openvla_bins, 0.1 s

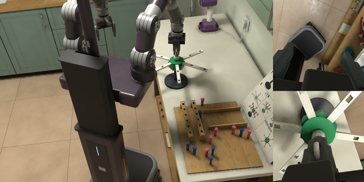R 238 -231 1884, 7 73 68, -98 -7 17, 11. L -189 -345 1994, 7 73 68, 96 -24 16, 94. Base. Camera 1363, -7 -73 -68

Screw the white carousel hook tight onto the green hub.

128 128 128 128 128 128 0 128 128 128 128 128 128 255 128 128 128
